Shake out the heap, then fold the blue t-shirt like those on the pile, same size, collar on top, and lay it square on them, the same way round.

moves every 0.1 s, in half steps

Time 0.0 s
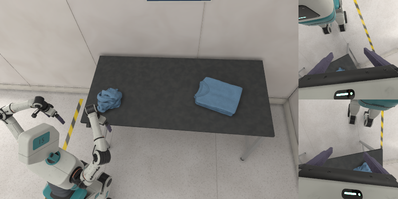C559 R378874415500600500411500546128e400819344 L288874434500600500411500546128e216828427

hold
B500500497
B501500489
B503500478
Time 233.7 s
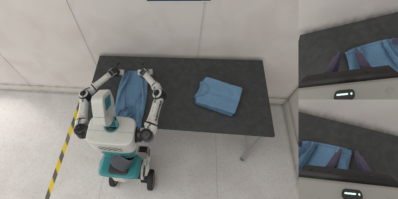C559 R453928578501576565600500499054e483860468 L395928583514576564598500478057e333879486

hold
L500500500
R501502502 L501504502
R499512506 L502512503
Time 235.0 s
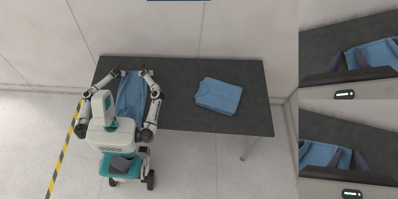C559 R453936582501576565600500499051e480867470 L396937587514575564598500478056e338883486

R500504500500500500500
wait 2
R498502501500500500494 L503502501500500500493
R497504499500500500488 L504502499500500500486
R496504501 L504502499
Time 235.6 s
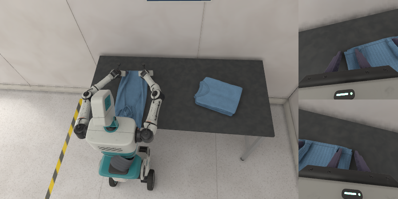C559 R452936582500575566600501499042e480867470 L397937586514575564598500478056e338883486

R498502501499500498491 L504502499500500500480
R497504499 L503502501
R497504499500500500493 L503502501498500501492
L504502499
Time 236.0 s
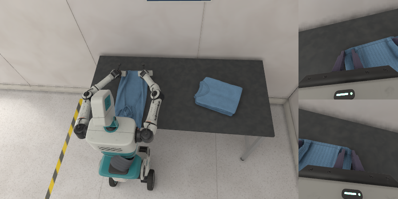C559 R451936582500575566600501499026e479867470 L398937586515576564598500478028e339883486

R498504501499500498493 L503502501500500500493
L506502501
R498504501500502500493 L503502501500500500493
R497504499 L504502499
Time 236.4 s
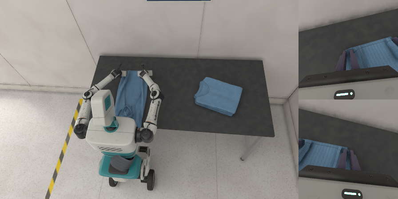C559 R451936582501575566600500499013e479867470 L399936586515575564598500478015e340883486

R496504501500500500495 L504502499500500500494
R496504501 L506502501
R496504501 L506502501
R496504501497500499500 L506502501
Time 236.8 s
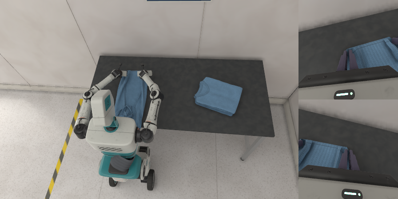C559 R450936582501575566600500499008e478867471 L399936586515575564598500478009e341883486

R496504501 L504502499
hold
hold
hold
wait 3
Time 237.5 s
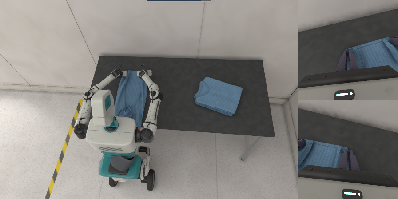C559 R450936582501576566600500499008e477867471 L400936586515575564598500478009e341883486

R497474495503500501500 L499474496503500501500
R497446488506500501500 L498444489504500499500
R498432482507500500495 L494430484506500498500
R497436478507500500500 L494436480506500498500
